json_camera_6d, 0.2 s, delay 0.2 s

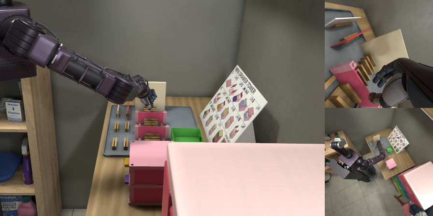R -52 -2 1574, 39 78 49, -5 -52 86, 18, tips 13 24 104, 20 54 105, 5 55 105, -8 34 55, -18 33 51. Base. Camera 1525, 5 -91 -42
{"arm": {"position": [-0.052, -0.002, 1.574], "rotation": [-0.921, 0.355, 0.163, -0.048, -0.516, 0.855], "gripper": 0.018, "thumb": [0.013, 0.024, 0.104], "index": [0.020, 0.054, 0.105], "middle": [0.005, 0.055, 0.105], "ring": [-0.008, 0.034, 0.055], "little": [-0.018, 0.033, 0.051]}, "base": [0.000, 0.000, 0.000]}

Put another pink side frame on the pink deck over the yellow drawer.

{"arm": {"position": [-0.052, 0.010, 1.579], "rotation": [-0.921, 0.355, 0.163, -0.047, -0.515, 0.856], "gripper": 0.018, "thumb": [0.013, 0.024, 0.104], "index": [0.020, 0.054, 0.105], "middle": [0.005, 0.055, 0.105], "ring": [-0.008, 0.034, 0.055], "little": [-0.018, 0.033, 0.051]}, "base": [0.000, 0.000, 0.000]}
